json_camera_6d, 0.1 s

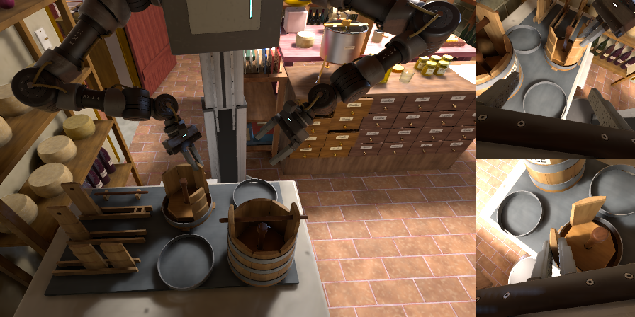R -132 22 836, 45 84 29, -67 53 -52, 12. L 84 -33 774, -72 63 29, -30 -66 69, 110. Base. Camera 774, -1 -71 -70
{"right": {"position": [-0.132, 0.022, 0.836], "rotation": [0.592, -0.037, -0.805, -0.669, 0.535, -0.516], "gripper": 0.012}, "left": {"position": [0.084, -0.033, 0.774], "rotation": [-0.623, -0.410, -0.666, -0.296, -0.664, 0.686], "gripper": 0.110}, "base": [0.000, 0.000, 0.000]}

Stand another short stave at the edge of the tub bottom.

{"right": {"position": [-0.132, 0.031, 0.845], "rotation": [0.590, -0.040, -0.806, -0.670, 0.533, -0.517], "gripper": 0.000}, "left": {"position": [0.084, -0.033, 0.774], "rotation": [-0.623, -0.410, -0.666, -0.296, -0.664, 0.686], "gripper": 0.110}, "base": [0.000, 0.000, 0.000]}
